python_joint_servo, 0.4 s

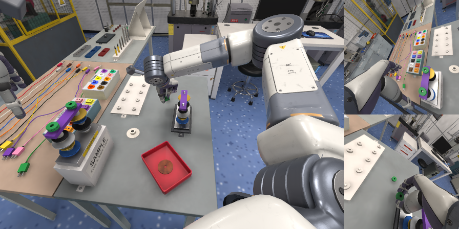R joints 110 50 -123 102 -117 81 -69, 586 -342 96, 0 0 -100, 59 -81 0, 18, tips 15 31 124, 24 65 125, 6 64 125, -9 41 57, -21 41 52. L joints 105 29 -72 106 73 -101 73, 524 64 328, 0 0 -100, -100 0 0, 96, tips 15 12 123, 21 -106 124, 4 -106 125, -13 -107 122, -28 -104 102. Torso joints 604. Base. Head -36 45. Camera 117 -47 538, 58 -42 -70, -58 -81 0
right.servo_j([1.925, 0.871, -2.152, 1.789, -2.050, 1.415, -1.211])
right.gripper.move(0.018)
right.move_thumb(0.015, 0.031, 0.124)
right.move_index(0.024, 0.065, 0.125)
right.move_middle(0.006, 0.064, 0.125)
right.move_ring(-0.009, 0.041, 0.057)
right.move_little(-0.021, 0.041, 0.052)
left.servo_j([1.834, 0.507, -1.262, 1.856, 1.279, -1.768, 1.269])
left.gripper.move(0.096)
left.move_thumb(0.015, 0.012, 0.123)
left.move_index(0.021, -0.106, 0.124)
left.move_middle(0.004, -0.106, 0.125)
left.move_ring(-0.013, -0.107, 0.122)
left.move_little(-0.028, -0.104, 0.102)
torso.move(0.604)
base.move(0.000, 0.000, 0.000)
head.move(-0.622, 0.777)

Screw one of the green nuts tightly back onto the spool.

right.servo_j([2.161, 1.303, -2.137, 2.125, -2.041, 1.228, -1.929])
right.gripper.move(0.004)
right.move_thumb(0.016, 0.045, 0.120)
right.move_index(0.023, 0.058, 0.123)
right.move_middle(0.006, 0.057, 0.122)
right.move_ring(-0.010, 0.042, 0.056)
right.move_little(-0.021, 0.042, 0.051)
